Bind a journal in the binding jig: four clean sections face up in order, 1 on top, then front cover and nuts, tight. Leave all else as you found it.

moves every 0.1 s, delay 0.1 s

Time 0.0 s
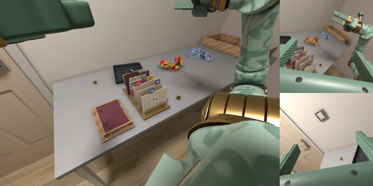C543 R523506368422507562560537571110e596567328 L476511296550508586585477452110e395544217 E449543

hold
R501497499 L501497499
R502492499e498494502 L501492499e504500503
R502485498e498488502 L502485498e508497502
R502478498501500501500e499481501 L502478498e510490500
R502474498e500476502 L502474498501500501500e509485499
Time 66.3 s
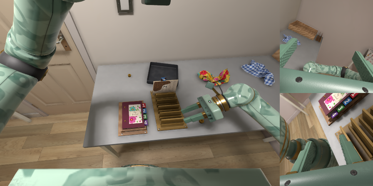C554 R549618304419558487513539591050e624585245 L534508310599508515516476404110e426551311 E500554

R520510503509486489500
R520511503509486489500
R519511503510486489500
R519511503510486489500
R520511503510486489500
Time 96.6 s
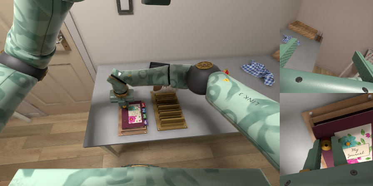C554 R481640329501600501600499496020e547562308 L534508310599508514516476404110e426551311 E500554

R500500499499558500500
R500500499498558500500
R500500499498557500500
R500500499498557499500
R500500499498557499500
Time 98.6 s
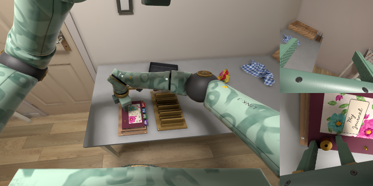C554 R481640329500600500557500418036e548568306 L534508310599508514516476404110e426551311 E500554

R499499500501442501500
R500499499501443501500
R500499499500443501500
R500499500500443501500
R500500500501443501500
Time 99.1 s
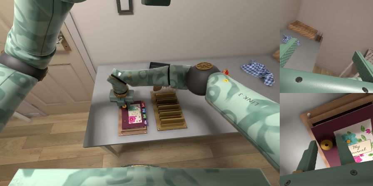C554 R481640329500600500600500507036e546562308 L534508310599508514516476404110e426551311 E500554

R500500500501442501500
R500500499500442501500
R500499499500443501500
R500499499500443501500
R500499500501443501500
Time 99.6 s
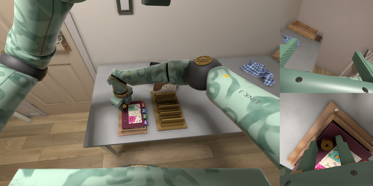C554 R481640329500600500544500590036e545557309 L534508310599508514516476404110e426551311 E500554

R499499500501443502500
R500499499500442501500
R500499499500443501500
R500500500501443501500
R500500500501442501500
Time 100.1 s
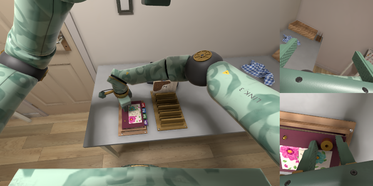C554 R481640329500600500445500584036e543553310 L534508310599508514516476404110e426551311 E500554

R500499499500442501500
R500499499500443501500
R500499500501443501500
R500500500501443501500
R500500499501443501500
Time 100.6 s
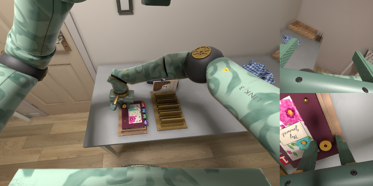C554 R481640329500600500400500495036e542550310 L534508310599508514516476404110e426551311 E500554

R500499499500455500500
R500499500500477500500
hold
hold
R500500499500500500464
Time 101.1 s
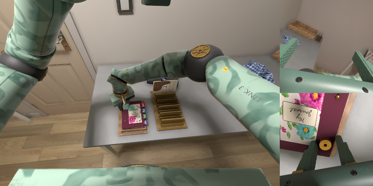C554 R481640329500600500416500446036e541549310 L534508310599508514516476404110e426551311 E500554

hold
hold
hold
R499499498500513500500
R499500498500535499500
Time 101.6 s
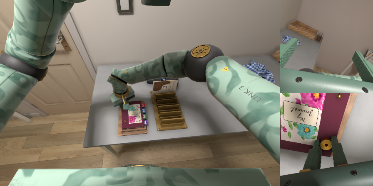C554 R481640329500600500415500447020e541549310 L534508310599508514516476404110e426551311 E500554

R499500498499552499500e503507500
R499500498499557499500
R499500498499558500500
R499500498499558500500
R499500498499558500500
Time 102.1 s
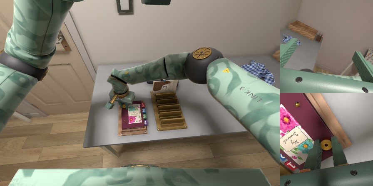C554 R481640329500600501407500536020e542551310 L534508310599508514516476404110e426551311 E500554

R499500499499558499500
R499500499499559499500
R499500499499558499500
R499500499498559500500e503511499
R499500499498558500500
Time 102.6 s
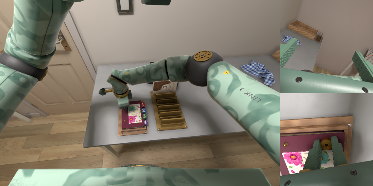C554 R481640329500600501483499599020e544553310 L534508310599508514516476404110e426551311 E500554

R499501499499558500500
R499501499499559499500
R499501499498558499500
R499501499498558500500
R499501499499558500500
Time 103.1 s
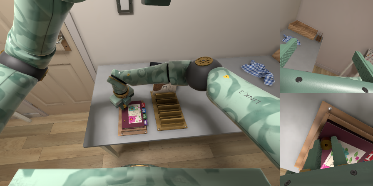C554 R481640329501600501577499564020e545557309 L534508310599508514516476404110e426551311 E500554

R499501499499558500500e504514497
R499500500498559500500
R500500500499559500500
R500500500499559500500
R500500500499558500500
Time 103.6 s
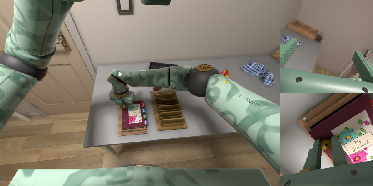C554 R481640329500600500594500465020e547563308 L534508310599508514516476404110e426551311 E500554

R500500500499557499500
R500500500499557499500
R500501500499558499500
R501501499499557499500
R501501499499545499500
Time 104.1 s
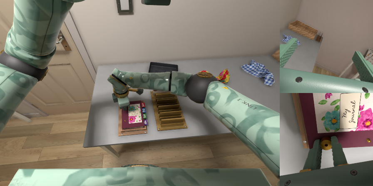C554 R481640329499600501518501402020e548569306 L534508310599508514516476404110e426551311 E500554

R501501499498523499500
hold
hold
R501501499499499499516
hold
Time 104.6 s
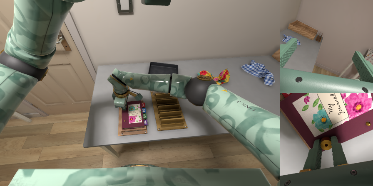C554 R481640329500600501487501401023e549571305 L534508310599508514516476404110e426551311 E500554

hold
hold
R500499499500496500500
R500499499500477501500
R499500500500456501500
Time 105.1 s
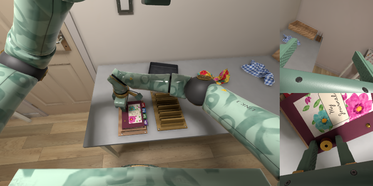C554 R481640329500600500493500400036e548571305 L534508310599508514516476404110e426551311 E500554

R499500500500445501500
R499499499501443501500
R499499499501442501500
R500499500501442501500
R500499500500443501500
